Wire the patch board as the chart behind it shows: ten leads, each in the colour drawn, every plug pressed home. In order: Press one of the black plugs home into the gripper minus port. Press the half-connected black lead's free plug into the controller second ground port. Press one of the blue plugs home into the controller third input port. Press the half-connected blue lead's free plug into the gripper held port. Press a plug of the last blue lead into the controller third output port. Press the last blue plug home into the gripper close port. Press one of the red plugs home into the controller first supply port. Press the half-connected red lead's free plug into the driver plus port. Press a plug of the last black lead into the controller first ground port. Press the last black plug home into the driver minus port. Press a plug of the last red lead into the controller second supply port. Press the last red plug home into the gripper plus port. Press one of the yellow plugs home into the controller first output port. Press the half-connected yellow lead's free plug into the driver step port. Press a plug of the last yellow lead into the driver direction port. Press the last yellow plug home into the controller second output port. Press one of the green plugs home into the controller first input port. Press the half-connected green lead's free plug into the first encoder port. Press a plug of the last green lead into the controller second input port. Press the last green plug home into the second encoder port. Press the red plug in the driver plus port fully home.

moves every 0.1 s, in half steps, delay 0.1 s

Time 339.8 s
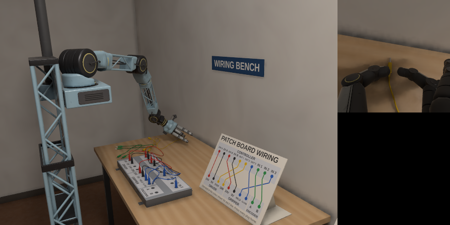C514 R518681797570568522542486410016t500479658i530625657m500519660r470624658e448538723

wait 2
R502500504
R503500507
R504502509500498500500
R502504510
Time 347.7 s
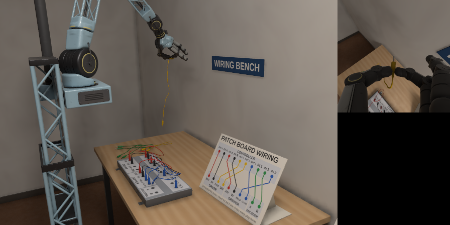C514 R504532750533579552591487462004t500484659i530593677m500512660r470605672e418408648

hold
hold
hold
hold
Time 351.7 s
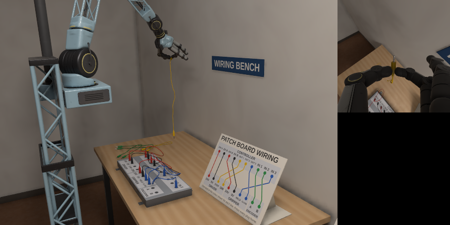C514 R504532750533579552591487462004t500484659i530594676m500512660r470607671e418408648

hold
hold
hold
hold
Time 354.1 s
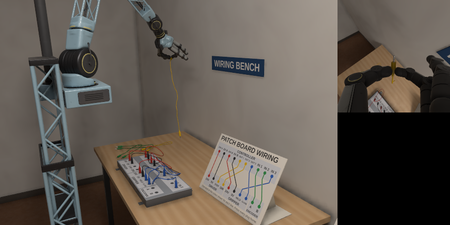C514 R504532750533579552591487462004t500484659i530594676m500512660r470607671e418408648

hold
hold
hold
hold
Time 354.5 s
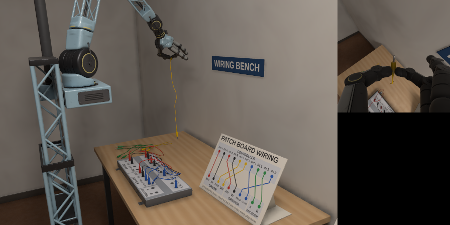C514 R504532750533579552591487462004t500484659i530594676m500512660r470607671e418408648

hold
hold
hold
hold
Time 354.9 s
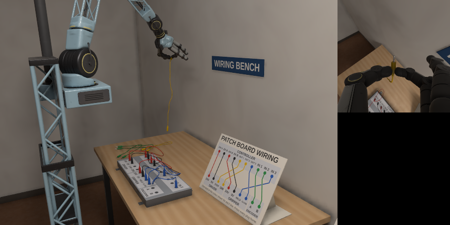C514 R504532750533579552591487462004t500484659i530594676m500512660r470607671e418408648

hold
hold
hold
hold
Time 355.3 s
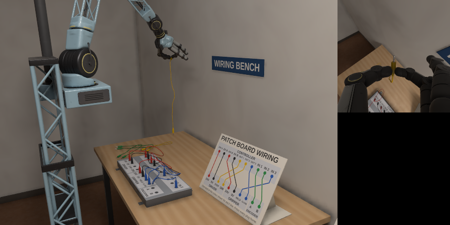C514 R504532750533579552591487462004t500484659i530594676m500512660r470607671e418408648

hold
hold
hold
hold
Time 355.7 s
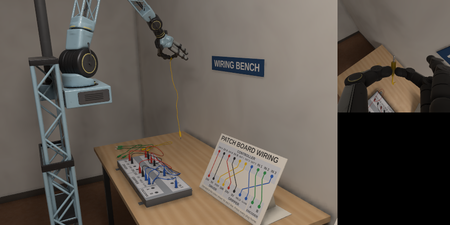C514 R504532750533579552591487462004t500484659i530594676m500512660r470607671e418408648

hold
hold
hold
hold
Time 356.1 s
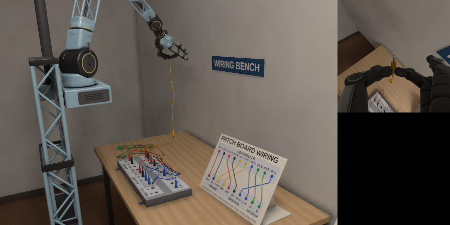C514 R504532750533579552591487462004t500484659i530594676m500512660r470607671e418408648

hold
hold
hold
hold
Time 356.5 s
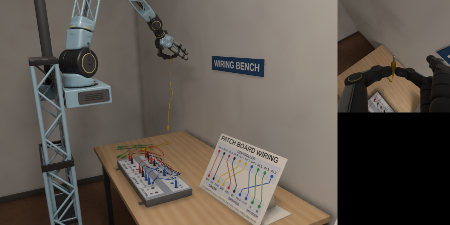C514 R504532750533579552591487462004t500484659i530594676m500512660r470607671e418408648

hold
hold
hold
hold
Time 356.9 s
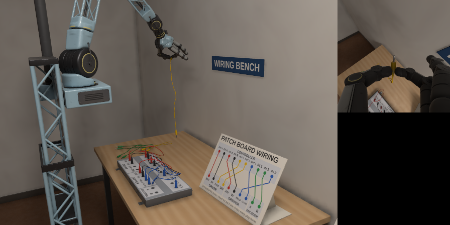C514 R504532750533579552591487462004t500484659i530594676m500512660r470607671e418408648

hold
hold
hold
hold
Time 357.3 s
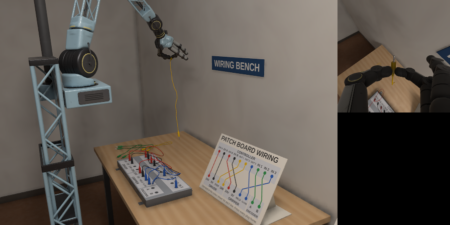C514 R504532750533579552591487462004t500484659i530594676m500512660r470607671e418408648

hold
hold
hold
hold
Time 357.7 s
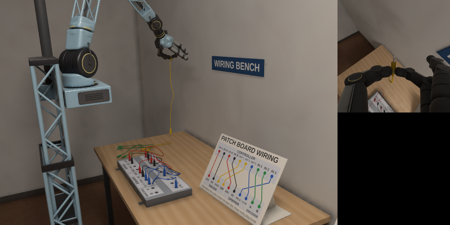C514 R504532750533579552591487462004t500484659i530594676m500512660r470607671e418408648

Rt500507496m500489493
hold
hold
hold
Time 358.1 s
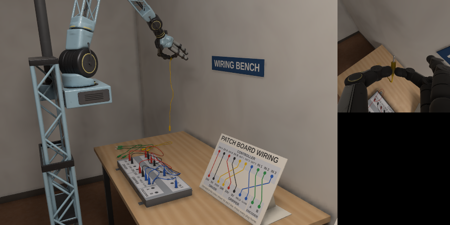C514 R504532750533578552591487462004t500484659i530594676m500511659r470607671e418408648

hold
hold
hold
hold
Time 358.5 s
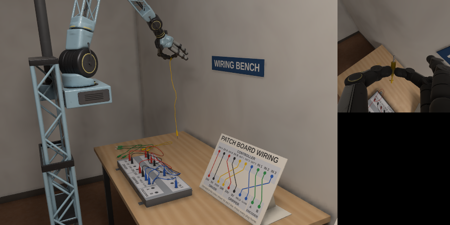C514 R504532750533579552591487462004t500484659i530594676m500511658r470607671e418408648

hold
hold
hold
hold
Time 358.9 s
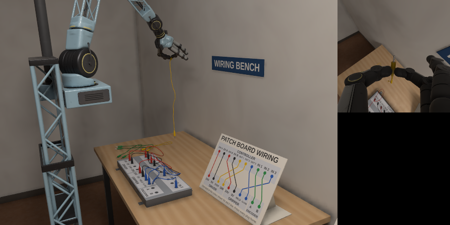C514 R504532750533579552591487462003t500484660i530594676m500511658r470607671e418408648

Rt500508495m500491496
hold
hold
hold
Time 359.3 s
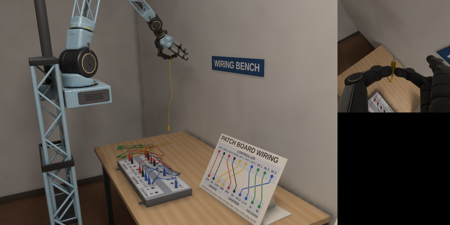C514 R504532750533579552591487462004t500484660i530594676m500511658r470607671e418408648

hold
hold
hold
hold
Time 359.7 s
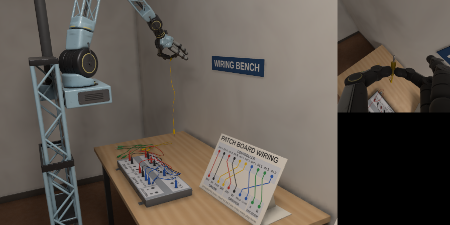C514 R504532750533579552591487462004t500484660i530594676m500511658r470607671e418408648

hold
hold
hold
hold
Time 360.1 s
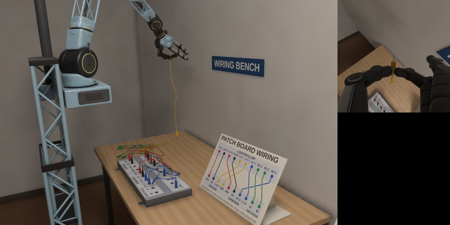C514 R504532750533579552591487462004t500484660i530594676m500511658r470607671e418408648

hold
hold
Rt500509494m500492497
R501498497
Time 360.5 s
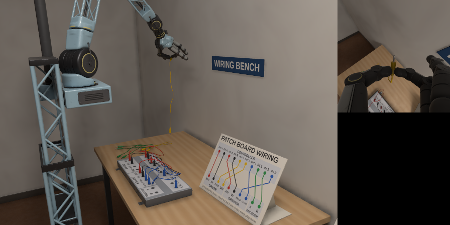C514 R504532750533579552591487462004t500484659i530594676m500511658r470607671e418408648

R509498485500498500500
R518500466500496500500
R530502443502494499500
R541502428503492501500e524494459
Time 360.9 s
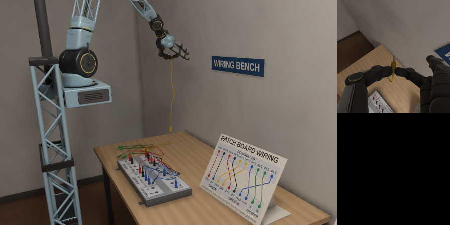C514 R506532746532578553592487463004t500485659i530594676m500512660r470607671e419407646

R548502414503490501500m500489494r500501499e516494467
R552504408504490498500t500509494m500487492e515496469
R553506405504490498500t500510493m500485490
R559512396502490499500t500511492m500483489
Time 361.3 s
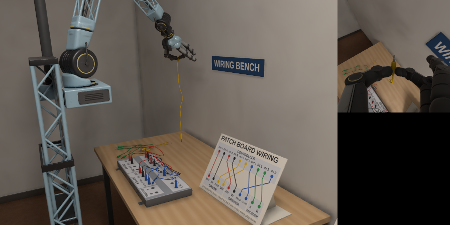C514 R517533726529577557594487470004t500485659i530594676m500512660r470604673e424406636

R564514387502488499500t500513491m500481487
R565522383503488501500t500514490m500479486
R565528383504488500500
R563544388504490500500
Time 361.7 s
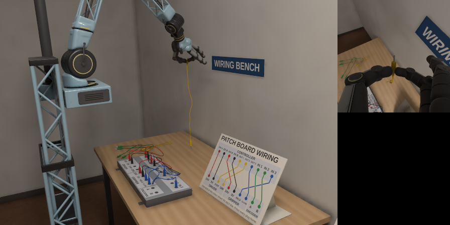C514 R530537701524575561597487478004t500485659i530594676m500512660r470603673e433407631

R560560393502490499500e575528498
R556574402502490499500
R550586413502492499500
R534604437503492501500
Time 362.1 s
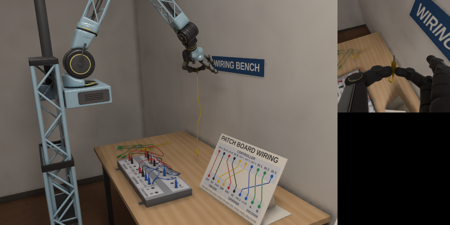C514 R540549683520574564598487484004t500485659i530594676m500512660r470603673e446412630

R516618471503490501500
R493620518502490499500
R474612555504490498500e573560532
R459602577502492499500e558558544
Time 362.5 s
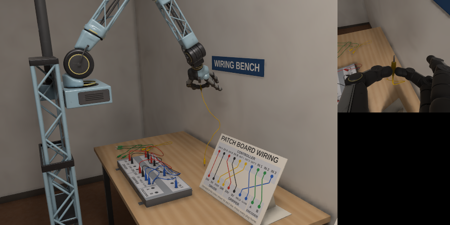C514 R541576682515572568599487492004t500485659i530594676m500512660r470603673e471428633

R456596584502492499500e549556548
R457594586502492499500e547560549
R456594589502492499500e545564554
R457596586502494499500e544570557
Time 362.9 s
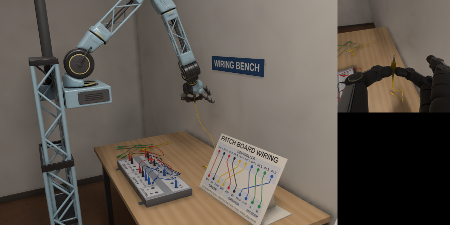C514 R534594698511571569599487498004t500485659i530594676m500512660r470603673e479438640

R459600581502492499500e543580560
R460604578502490499500
R461606576504490498500
R461606576504490498500
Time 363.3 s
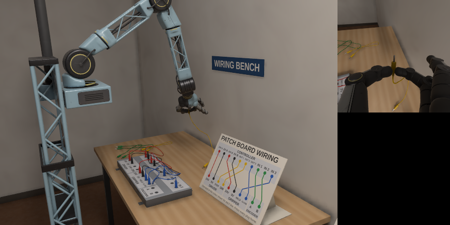C514 R526616715506570571599487504004t500485659i530594676m500512660r470603673e489455652

R463606575504490500500
R466608572503490501500
R466612567502490499500
R471616558502494499500
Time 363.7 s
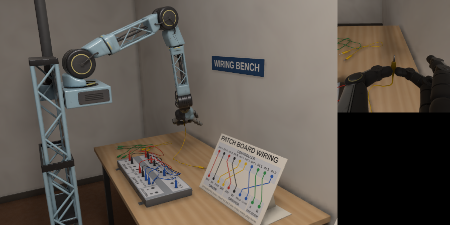C514 R519639730500568573598487512004t500485659i530594676m500512660r470603673e497477664

R474622551
R480618539
R482610529
R487590521499500498500
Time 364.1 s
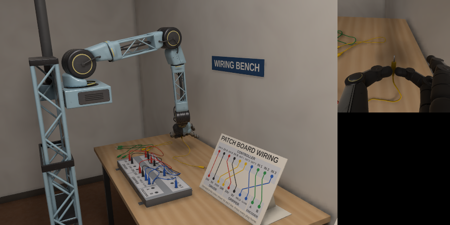C514 R514664740498568574598487514004t500485659i530594676m500512660r470603673e500501673

R493572514t500514491m500478485
R495550509
R495532504
R499514503t500513491m500480486
